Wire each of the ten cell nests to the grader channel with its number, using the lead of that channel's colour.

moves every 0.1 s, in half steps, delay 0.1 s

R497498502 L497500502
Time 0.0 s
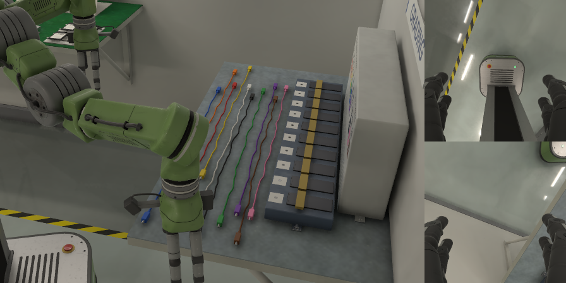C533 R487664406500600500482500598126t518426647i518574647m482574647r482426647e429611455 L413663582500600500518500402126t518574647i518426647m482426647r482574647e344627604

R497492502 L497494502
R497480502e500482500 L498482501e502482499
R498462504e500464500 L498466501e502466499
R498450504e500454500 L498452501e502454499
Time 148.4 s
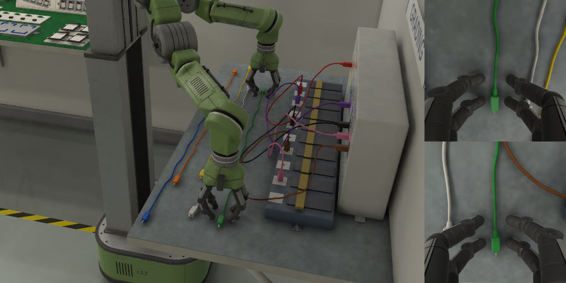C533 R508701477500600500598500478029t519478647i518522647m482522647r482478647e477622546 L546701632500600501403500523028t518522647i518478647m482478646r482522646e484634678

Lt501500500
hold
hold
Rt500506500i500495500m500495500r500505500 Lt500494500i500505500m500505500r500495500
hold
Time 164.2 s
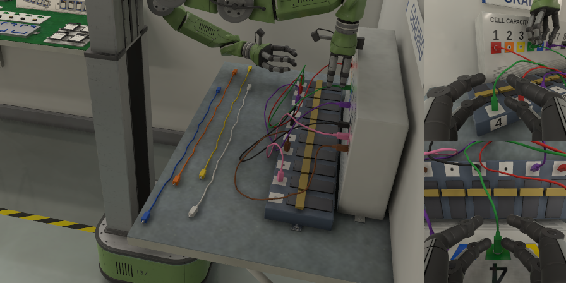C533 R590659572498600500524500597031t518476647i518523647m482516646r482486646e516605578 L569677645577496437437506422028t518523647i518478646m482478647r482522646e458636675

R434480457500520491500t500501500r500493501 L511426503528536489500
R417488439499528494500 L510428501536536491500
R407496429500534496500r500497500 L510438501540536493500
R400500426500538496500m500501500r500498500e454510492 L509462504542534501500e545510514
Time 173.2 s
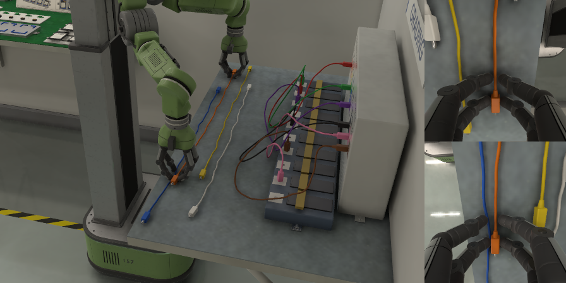C533 R479701516499600499596500473011t519484647i518511647m482513647r482486648e450628586 L523701669500600501404500529005t518511647i518490646m482487647r482514647e453635700

Rt500505500i500495500 Lt500494500i500505500r500499500
Rt500505500i500495500 Lt500493499i500505500
Rt500506500i500494500 Lt500492499i500506499
Rt500507499i500494500r500502499 Lt500491498i500507499
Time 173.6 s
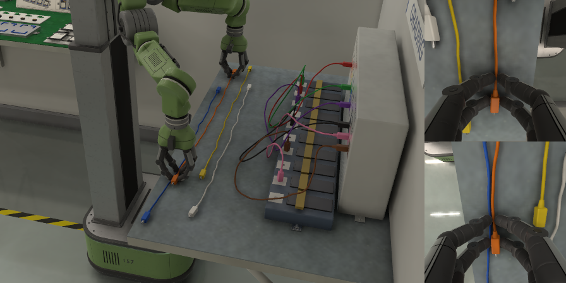C533 R479701516500600499596500473002t519489647i518506647m482514647r482486647e450628586 L522701669500600500404500529000t518509648i518493648m482486646r482514647e452635700

Rt500508499 Lt500487494i500515493m500512496r500487495
Rt500519490i500476486m500477489r500524488 Lt500471482i500537474m500534480r500465479
Rt500534477i500457465m500458471r500544470 Lt500459468i500551452m500548461r500451460
Rt500543465i500448444m500448453r500553452 Lt500456464i500553445m500551455r500449454
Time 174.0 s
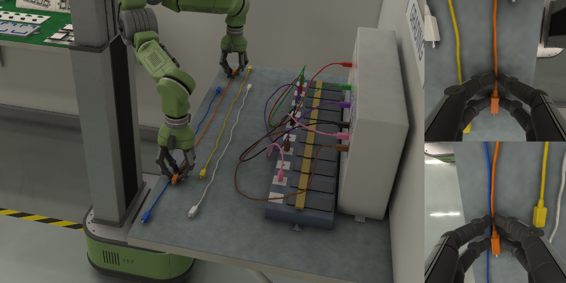C533 R479701516500600499596500473000t519490648i518505648m482512646r482488646e450628586 L522701669500600500404500529000t518509648i518493648m482488646r482511646e453635700

Ri500448446m500449455 Lt500459466i500550448m500550456r500450455
R503502501t500542467r500553453 L502500499i500550450
R503498501m500451456 L500498500m500549457
hold
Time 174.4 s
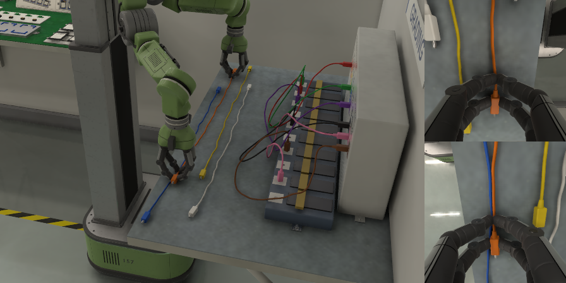C533 R479701516500600499596500473000t519492647i518504647m482510645r482488646e450628586 L523701669500600500404500528000t518505647i518497646m482489645r482511645e453635700

L500498500
hold
hold
hold
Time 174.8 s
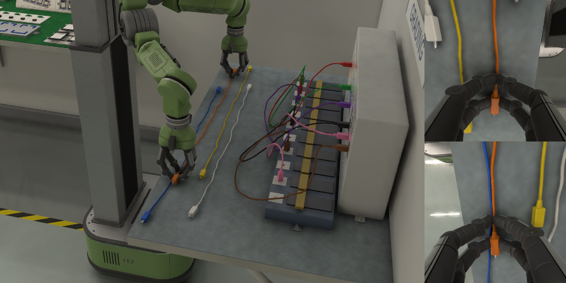C533 R480701516500600499596500473000t519492647i518504647m482510645r482488646e450628586 L523701669500600501404500528000t518505647i518497646m482489645r482511645e452635700

hold
L499500503
R499500503 L500500504
hold
hold
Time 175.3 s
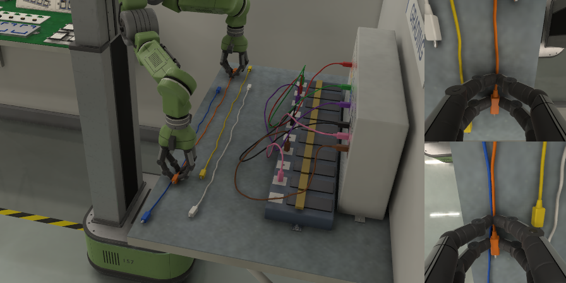C533 R480701516500600499596500473000t519492647i518504647m482510645r482488646e450628586 L523701669500600501404500528000t518505647i518497646m482489645r482511645e452635700

hold
Rt500510493i500476482
Rt500489499i500510499
Rt500490500
Ri500513501
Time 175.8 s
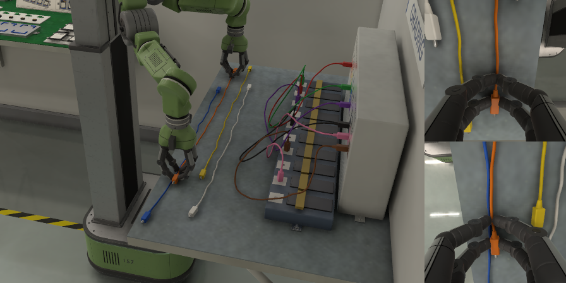C533 R480701516500600499596500473004t519486646i518506645m482510645r482488646e450628586 L523701669500600501404500528000t518505647i518497646m482489645r482511645e452635700

Ri500511501
hold
hold
hold
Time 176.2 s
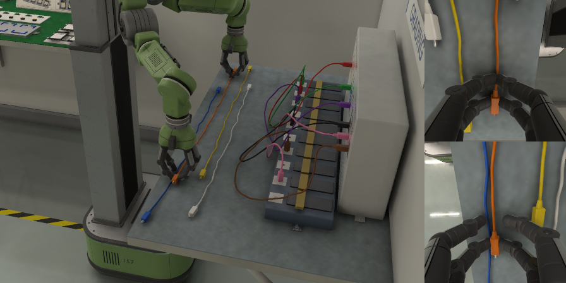C533 R480701516500600499596500473021t519481647i518518646m482510645r482488646e450628586 L523701669500600501404500528000t518505647i518497646m482489645r482511645e452635700

hold
Lt500490492i500522485
Lt500514500i500489500
hold
Li500485502
Li500489502
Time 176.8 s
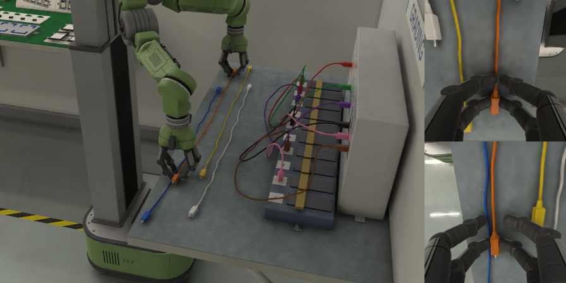C533 R480701516500600499596500473022t519481647i518519646m482510645r482488646e450628586 L523701669500600501404500528008t518515646i518492645m482489645r482511645e452635700

hold
hold
hold
hold
R500484504 L498484501
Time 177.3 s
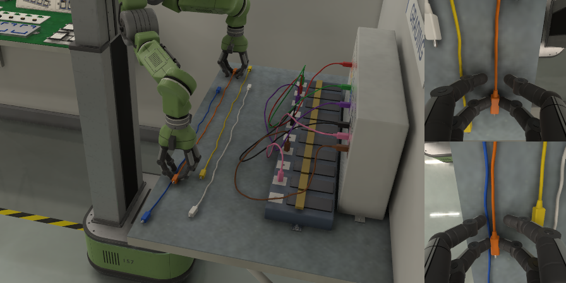C533 R480701516500600499596500473022t519481647i518519646m482510645r482488646e450628586 L523701669500600501404500528022t518519647i518481647m482489645r482511645e452635700

R500466504 L497466499
R500442504 L498444497
R499424507 L498424497
R501412506 L498414497
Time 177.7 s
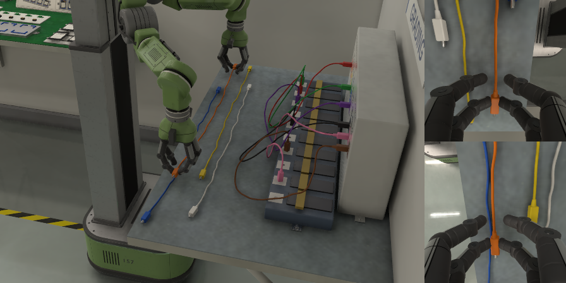C533 R480694516500600499596500473022t519481647i518519646m482510645r482488646e449626587 L523694668501600501404500528022t518519647i518481647m482489645r482511645e452634700

R501410506 L497412495e515492494
R501414506 L499416494
R500424504 L500426496
R500448504 L499448498
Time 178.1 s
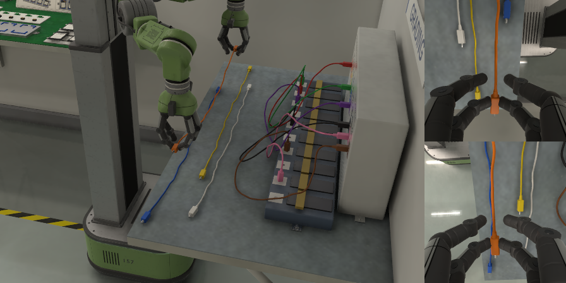C533 R480676518500600499596500473022t519481647i518519646m482510645r482488646e449620589 L522676667501600500404501528022t518519647i518481647m482489645r482511645e454631699

R501470502 L500470500
R499486503 L498488501
hold
hold
